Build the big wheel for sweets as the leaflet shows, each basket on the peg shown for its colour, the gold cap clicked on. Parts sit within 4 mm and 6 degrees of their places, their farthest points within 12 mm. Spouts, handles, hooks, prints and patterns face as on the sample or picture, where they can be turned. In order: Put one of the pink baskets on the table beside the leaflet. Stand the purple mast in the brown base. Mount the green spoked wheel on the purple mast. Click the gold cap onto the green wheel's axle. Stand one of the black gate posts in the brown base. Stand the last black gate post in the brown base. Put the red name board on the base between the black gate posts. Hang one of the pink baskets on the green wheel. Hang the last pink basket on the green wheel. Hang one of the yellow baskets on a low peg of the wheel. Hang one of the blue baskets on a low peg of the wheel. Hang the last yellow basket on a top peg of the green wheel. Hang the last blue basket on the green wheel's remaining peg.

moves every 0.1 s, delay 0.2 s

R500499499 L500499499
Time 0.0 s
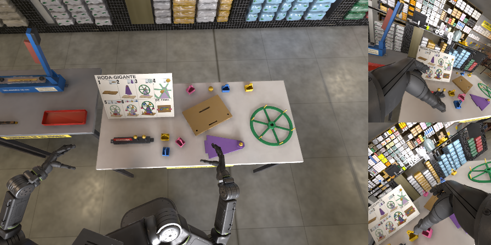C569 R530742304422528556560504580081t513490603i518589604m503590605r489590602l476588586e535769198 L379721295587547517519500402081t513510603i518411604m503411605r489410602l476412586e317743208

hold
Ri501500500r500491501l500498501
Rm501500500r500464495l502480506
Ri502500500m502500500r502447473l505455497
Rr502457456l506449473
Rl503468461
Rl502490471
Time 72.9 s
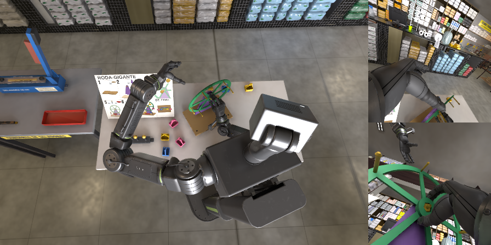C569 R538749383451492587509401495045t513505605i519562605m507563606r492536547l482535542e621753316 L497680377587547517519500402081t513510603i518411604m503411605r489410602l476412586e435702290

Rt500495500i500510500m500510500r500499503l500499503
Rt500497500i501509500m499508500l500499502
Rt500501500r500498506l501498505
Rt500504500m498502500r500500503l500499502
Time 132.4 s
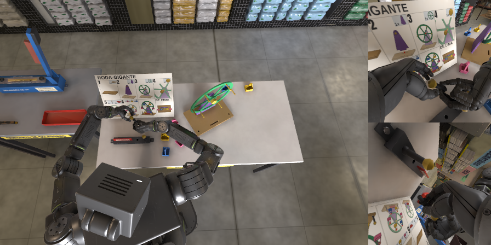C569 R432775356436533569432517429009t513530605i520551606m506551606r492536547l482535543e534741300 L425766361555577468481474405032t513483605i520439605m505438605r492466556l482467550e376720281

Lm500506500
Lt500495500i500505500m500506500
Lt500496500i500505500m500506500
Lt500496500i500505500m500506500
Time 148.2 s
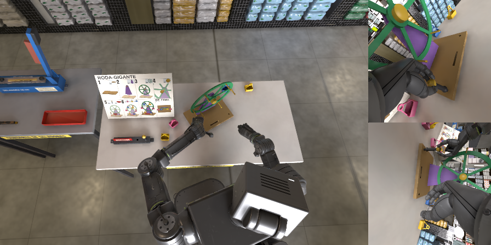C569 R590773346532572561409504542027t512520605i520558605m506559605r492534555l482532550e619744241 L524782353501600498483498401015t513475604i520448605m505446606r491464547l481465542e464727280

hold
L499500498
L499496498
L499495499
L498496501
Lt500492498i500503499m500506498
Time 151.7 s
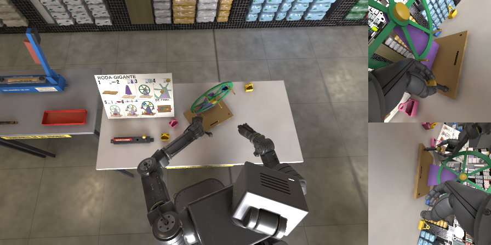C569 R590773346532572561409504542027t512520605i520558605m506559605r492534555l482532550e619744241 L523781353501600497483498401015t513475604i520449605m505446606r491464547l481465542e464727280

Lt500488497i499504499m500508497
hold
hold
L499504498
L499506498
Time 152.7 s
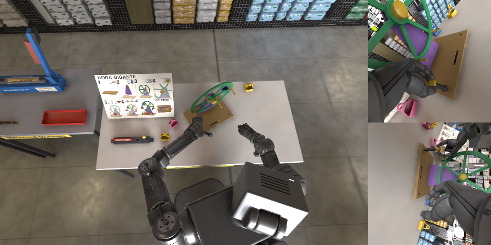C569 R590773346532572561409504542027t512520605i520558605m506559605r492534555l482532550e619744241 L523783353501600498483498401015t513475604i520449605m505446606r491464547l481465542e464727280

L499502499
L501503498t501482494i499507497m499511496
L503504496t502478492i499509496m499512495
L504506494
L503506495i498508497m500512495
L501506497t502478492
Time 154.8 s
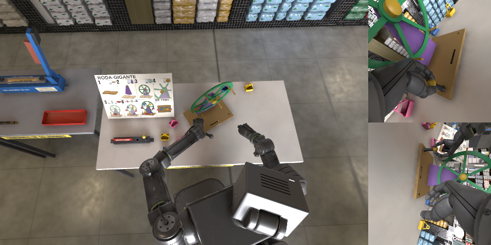C569 R590773346532572561409504542027t512520605i520558605m506559605r492534555l482532550e619744241 L525785352501600498483498401014t513475604i519450604m505447605r491464547l481465542e465728280

Lt500501500i500499500m500499500
Lt500501500i500499500
Lt500501500i500498500m500498500
Lt500502500i500498500m500498500
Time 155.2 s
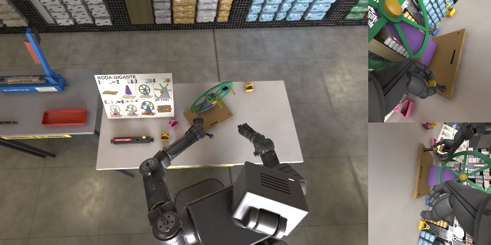C569 R590773346532572561409504542027t512520605i520558605m506559605r492534555l482532550e619744241 L525785352501600497483498401018t513477604i520448604m505445605r491464547l481465542e465728280

Lt500504500i500495500m500495500r500501501l500500501
Li500495501l501502502
Li500495501r500502505l500501503
Lr500501503l501502504
Lr500501503l500501505
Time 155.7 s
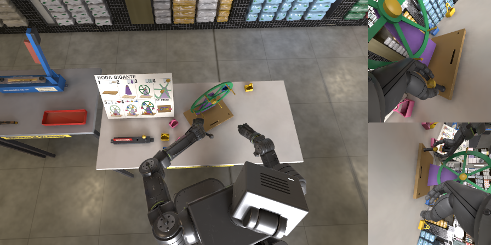C569 R590773346532572561409504542027t512520605i520558605m506559605r492534555l482532550e619744241 L525785352501600497483497401027t513481604i520442605m505441605r491465549l482467544e465728280

Li500499500r500501504
hold
Lr500499503l501500501
Lr500500502
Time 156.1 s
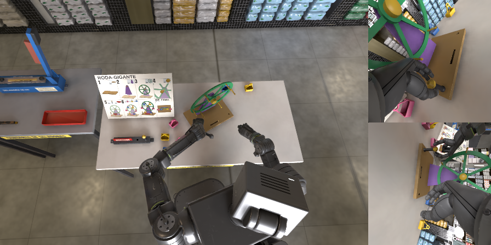C569 R590773346532572561409504542027t512520605i520558605m506559605r492534555l482532550e619744241 L525785352501600497483498401028t512481604i520441605m505440605r492467554l482468549e465728280

Lr500500501
hold
L499493499
L499481499
L493474495502499498500
L483473486504498494500
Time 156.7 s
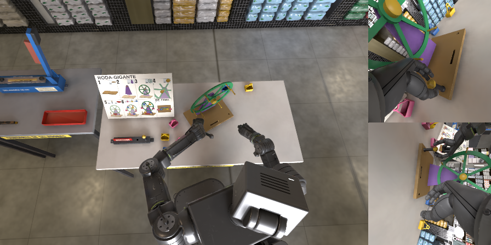C569 R590773346532572561409504542027t512520605i520558605m506559605r492534555l482532550e619744241 L525784352501600497483498401028t512481604i520441605m505440605r492466555l482468550e465728280

L470482476507497490500
L458496466509497486500e447508450
L451507460511496484500e446510436
L448514457512496483500e450508427
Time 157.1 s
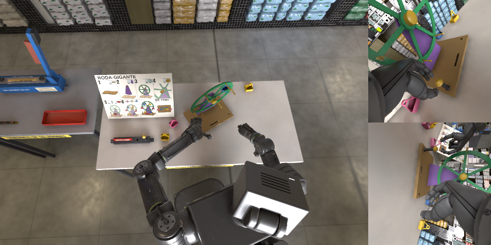C569 R590773346532572561409504542027t512520605i520558605m506559605r492534555l482532550e619744241 L519777348508600503486504401028t513481604i520441605m505440605r492466555l482468550e452729271

L448509461513496487500e457503429
L449497468515497494500
L449486474515498500500
L448481475514498505500
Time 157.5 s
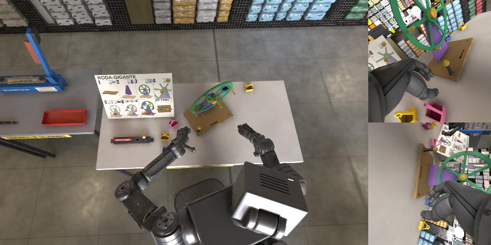C569 R589773346532572561409504542027t512520605i520558605m506559605r492534555l482532550e619744241 L502779335525595518493520402028t513481604i520441605m505440605r492466555l482468550e437730248

L445480476512499508500
L443482478510500510500
L441484486507501513500
L440484497504501516500
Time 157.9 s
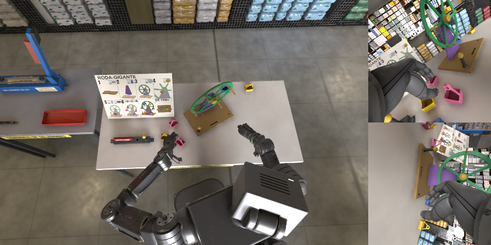C569 R589773346532572561409504542027t512520605i520558605m506559605r492534555l482532550e619744241 L484773327519592533493535407028t513481604i520441605m505440605r492466555l482468550e428724231

L445484506502501517500e480466497
L454485510501501516500e485471504
L467489509500501512500e490480505
L482493505
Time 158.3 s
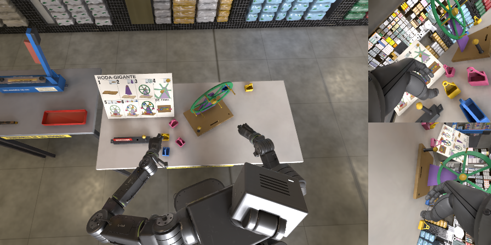C569 R589773346532572561409504542027t512520605i520558605m506559605r492534555l482532550e619744241 L464768327503593538485538409028t513481604i520441605m505440605r492466555l482468550e421713228

hold
L499498500500500502500
L501499499500500501500
hold
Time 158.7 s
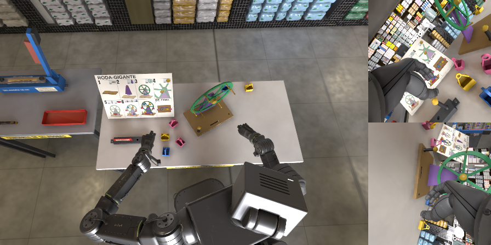C569 R589773346532572561409504542027t512520605i520558605m506559605r492534555l482532550e619744241 L457766328496593538481536409028t513481604i520441605m505440605r492466555l482468550e420710228

hold
hold
L501500499
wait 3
B501502500
B504510500
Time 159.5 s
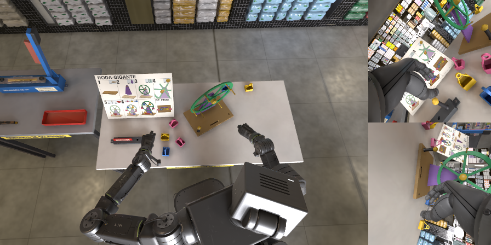C569 R589773346532572561409504542027t512520605i520558605m506559605r492534555l482532550e619744241 L458766328495593537481536409028t513481604i520441605m505440605r492466555l482468550e420710229

B508520500
B511530500
B515539500
B518548501
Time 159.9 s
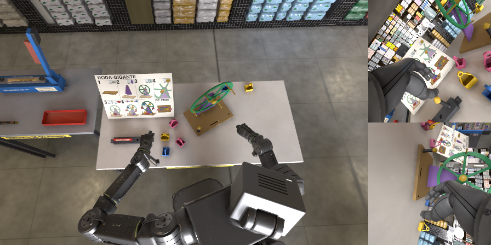C569 R584773346531572561409504542027t512520605i520558605m506559605r492534555l482532550e611744241 L452766328495593537481536409028t513481604i520441605m505440605r492466555l482468550e411710228

L499500500 B520554501
L500500500 B522557500
B523560500
B523561501
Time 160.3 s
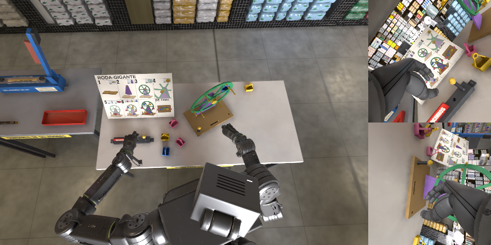C569 R560773346532572561409504542027t512520605i520558605m506559605r492534555l482532550e586744241 L428766328495593537481536409028t513481604i520441605m505440605r492466555l482468550e387710228

B522559501
B521556500
B520552500
B517545500
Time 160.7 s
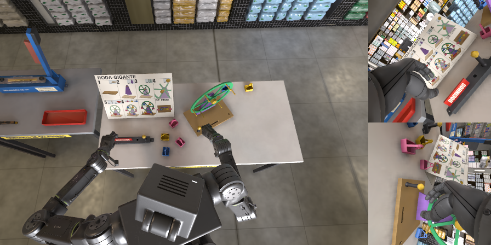C569 R531773345532572561409505541027t512520605i520558605m506559605r492534555l482532550e558744240 L399766327495593537481536409028t513481604i520441605m505440605r492466555l482468550e359711227

B514537500
B511528500
B507518501
hold
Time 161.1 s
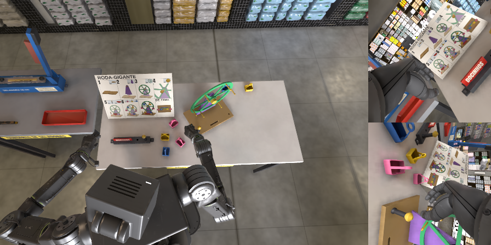C569 R511773345532572561409505542027t512520605i520558605m506559605r492534555l482532550e540744240 L379766327495593537481536409028t513481604i520441605m505440605r492466555l482468550e341711227

hold
hold
hold
hold
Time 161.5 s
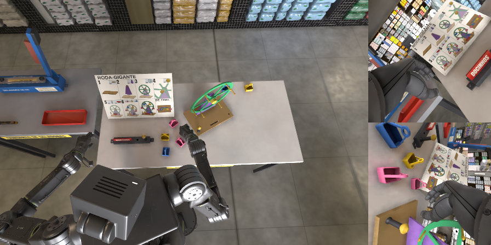C569 R508773345531572561409504541027t512520605i520558605m506559605r492534555l482532550e538744240 L377766327495593538481536409028t513481604i520441605m505440605r492466555l482468550e339711227

hold
hold
hold
hold
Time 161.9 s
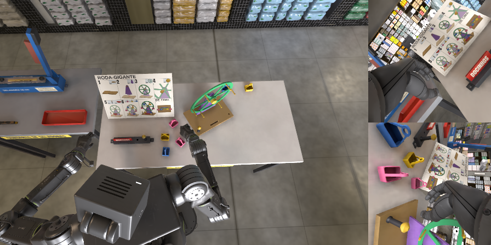C569 R508773345532572561409505541027t512520605i520558605m506559605r492534555l482532550e538744240 L376766327495593537481536409028t513481604i520441605m505440605r492466555l482468550e339711227

R488495496495500501500t500498499i500503500m500502500
R472489492490500501500
R456484489484500502500e487514529
R447481487480500502500t500499500e484517540
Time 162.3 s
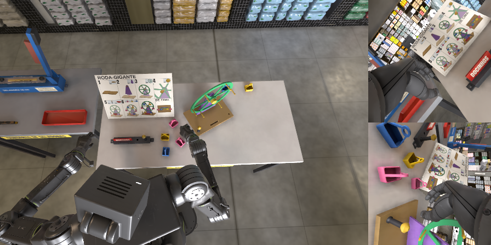C569 R506772344531574559409505541029t512519604i520560605m506560605r492534555l482532550e536746242 L376766327495593537481536409028t513481604i520441605m505440605r492466555l482468550e339711227

R446483488480500503500e488514548
R449485490482500504500e505506559
R449488491483500505500e540485586
R446492491482501507500e551467609
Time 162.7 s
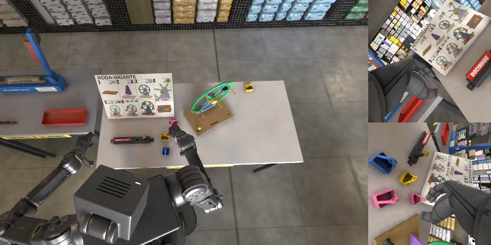C569 R488767340529586542409512539031t512517604i520561605m506561605r492534555l482532550e532750256 L376766327495593537481536409028t513481604i520441605m505440605r492466555l482468550e339710227

R444499492480502508500e533462608
R444506495479504510500e502473584
R442511498481505512500e481485559
R441518501484506514500e475493540
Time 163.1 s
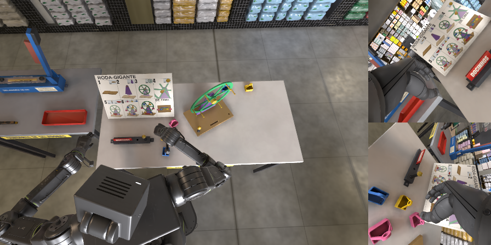C569 R468765336523595523408513538031t512517604i520561605m506561605r492534555l482532550e543741290 L376766327495593537481536409028t513481604i520441605m505440605r492466555l482468550e339711227

R445524505487507516500e473501523
R455527507491507515500e475507508
R467524507494507513500
R481515505497504509500
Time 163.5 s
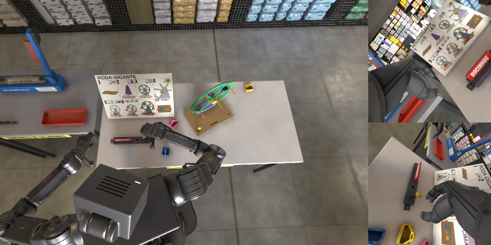C569 R448772337509599504410507542031t512517604i520561605m506561605r492534555l482532550e533741300 L376766327495593537481536409028t513481604i520441605m505440605r492466555l482468550e339710226

hold
R498502500
hold
hold
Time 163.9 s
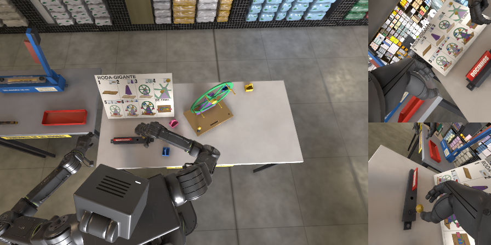C569 R441777338500600500411500546031t512517604i520561605m506561605r492534555l482532550e530742299 L376766327495593537481536409028t513481604i520441605m505440605r492466555l482468550e339710226

hold
hold
R501500500
hold
hold
R501500500
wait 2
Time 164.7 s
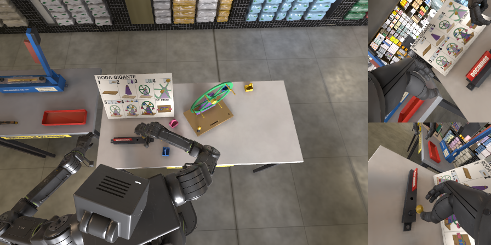C569 R441777338500600500411500546031t512517604i520561605m506561605r492534555l482532550e531742299 L376766327495593537481536409028t513481604i520441605m505440605r492466555l482468550e339710226

R501508498
R501516498
R501520497
R501519498
R501513499
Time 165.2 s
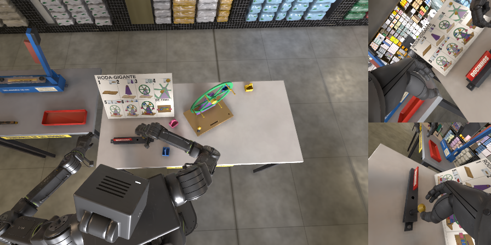C569 R441781338500600500411500546031t512517604i520561605m506561605r492534555l482532550e531743298 L376766327495593537481536409028t513481604i520441605m505440605r492466555l482468550e339710226

hold
hold
Rt500502500i500498500m500498500
Rt500505500i500495500m500496500
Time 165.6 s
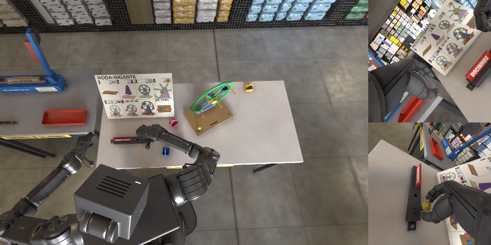C569 R441785338500600500411500546031t512518604i520561605m506561605r492534555l482532550e530744297 L376766327495593537481536409028t513481604i520441605m505440605r492466555l482468550e339710226

Rm500496500
Rt500504500i500495500m500496500
Rt500504500i500495500m500496500
Ri500495500m500496500
Rt500501500i500495500m500495500
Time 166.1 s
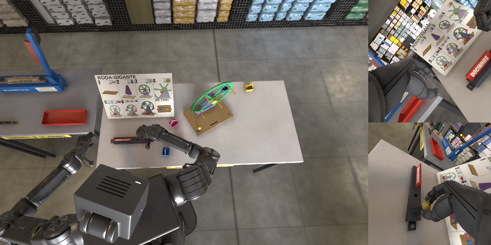C569 R441785338500600500411500546021t512523604i520556605m506556605r492534555l482532550e530744297 L376766327495593537481536409028t513481604i520441605m505440605r492466555l482468550e339710226

Rt500502500i500499500m499500500
Rt501507498i499498499m499499499
Rt502512496i499497498m500497498r500500498l501500498
Rt501512496i499495498m500495498
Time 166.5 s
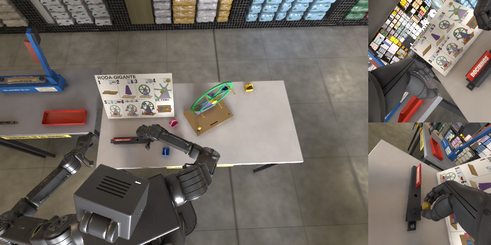C569 R441785338500600500411500546018t512523605i520553606m505554605r492534555l482532550e530744297 L376766327495593537481536409028t513481604i520441605m505440605r492466555l482468550e339710226

Rt501511497i499494498m500494498r500500498
Rt500510498r500500498l501500498
Rr500500498
Rr500500498l500500498
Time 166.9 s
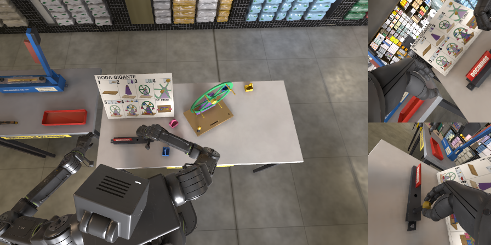C569 R441785338500600500411500546016t513525604i520553605m505554605r492534553l483532548e530744297 L376766327495593537481536409028t513481604i520441605m505440605r492466555l482468550e339710226

hold
Ri499495499r500500498l500500498
R500494499
R500485499
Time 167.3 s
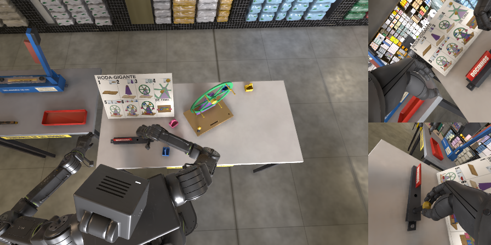C569 R441785338500600500411500546016t512525604i520553605m505554605r492534551l483532546e530744297 L376766327495593537481536409028t513481604i520441605m505440605r492466555l482468550e339710226

R502476499500501500500r500501498l500501499
R505471499
R515468500501503501500
R531467502502506501500
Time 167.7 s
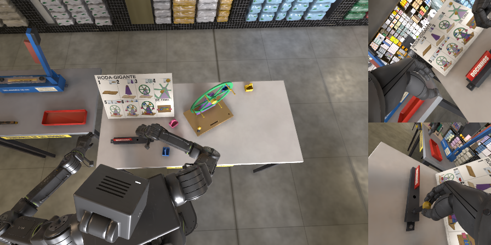C569 R442779338500600500412500547016t512525604i520553605m505554605r492534549l482533544e531743298 L376766327495593537481536409028t513481604i520441605m505440605r492466555l482468550e339710226

R546467503503509501500r499501499l500501499
R555469504504511502500
R560472504504512502500
R563475505504513502500
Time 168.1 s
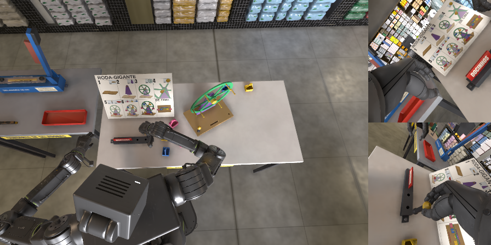C569 R452768339498600503416497553016t512525604i520553605m505554605r492535548l482534543e543738296 L376766327495593537481536409028t513481604i520441605m505440605r492466555l482468550e339710226

R564477504504513502500
R565478503504513502500
R565480501503513502500e552446471
R565482499502514502500e546446465
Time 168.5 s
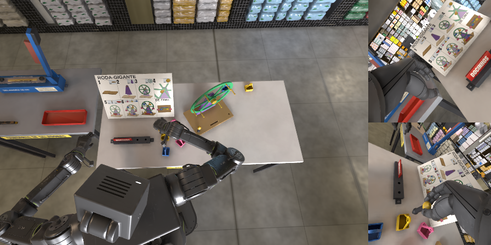C569 R473760341496600508425492565016t512525604i520553605m505554605r491536547l482534543e563724289 L376766327495593538481536409028t513481604i520441605m505440605r492466555l482468550e339710226

R565485497501514503500e535456455
R565489496500514503500e524471444
R567493496499515502500e511491435
R570497497499517501500e497510430
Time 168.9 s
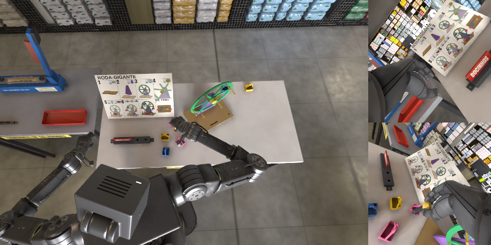C569 R495754341494599510437488576016t512525604i520553605m505554605r491536547l482534543e576709275 L376766327495593538481536409028t513481604i520441605m505440605r492466555l482468550e339710227

R570503501500519501500e487521437
R569509507501520500500e479529450
R565515515502521499500e480527469
R561520523503521498500e483524487
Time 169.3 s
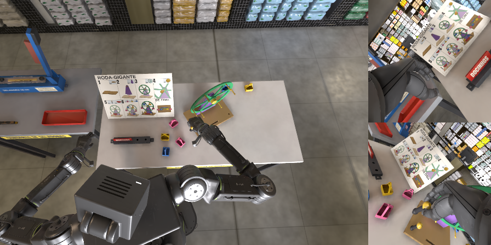C569 R518753341493599511453487587016t512525604i520553605m505554605r491536547l482534543e574714254 L376766327495593538481536409028t513481604i520441605m505440605r492466555l482468550e339711227

R556523529502521497500
R554524534500520497500
R552524537498519498500
R551523539497518499500
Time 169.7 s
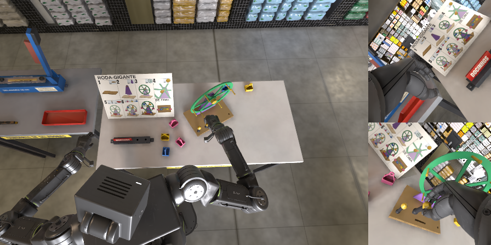C569 R538760350497599514474486596016t512525604i520553605m505554605r491536547l482534543e569721252 L376766327495593537481536409028t513481604i520441605m505440605r492466555l482468550e339711227

R550522541496518499500
R550522542495517500500
R549521542494517501500
R549521542493516501500
